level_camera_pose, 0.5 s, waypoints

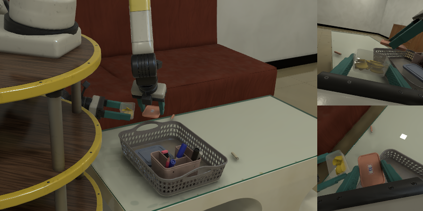R 6 594 1300, 12 82 56, 98 0 -22, 59. L -87 642 1370, 99 14 2, 2 0 -100, 80. Camera 741, 2 41 91, 100 -5 0
R502649575512582556598500478059 L478661592599514502502500400080

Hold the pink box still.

R515653565521582553593500463044 L478660592599514502502500400062
